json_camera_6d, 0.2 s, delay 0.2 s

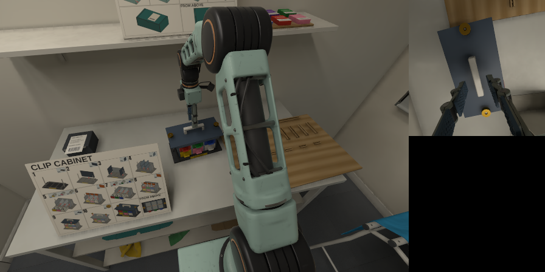R -54 -75 806, 0 68 74, 35 69 -63, 44. Base. Head -12 47. Camera 740, 0 -68 -73
{"arm": {"position": [-0.054, -0.075, 0.806], "rotation": [0.936, -0.260, 0.239, 0.353, 0.689, -0.633], "gripper": 0.044}, "base": [0.000, 0.000, 0.000], "head": [-0.211, 0.824]}

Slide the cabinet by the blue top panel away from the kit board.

{"arm": {"position": [-0.050, -0.070, 0.814], "rotation": [0.943, -0.245, 0.225, 0.332, 0.694, -0.639], "gripper": 0.044}, "base": [0.000, 0.000, 0.000], "head": [-0.212, 0.824]}
